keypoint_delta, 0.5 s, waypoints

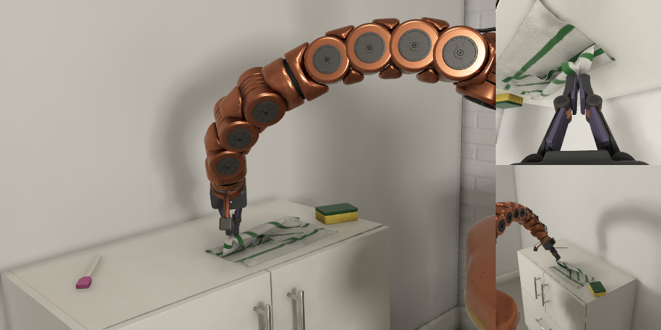R -52 378 1206, 1 84 54, -100 0 1, 2. Camera 449, -1 20 98, 100 5 0

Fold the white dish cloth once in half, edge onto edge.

R537517490465509488474506485
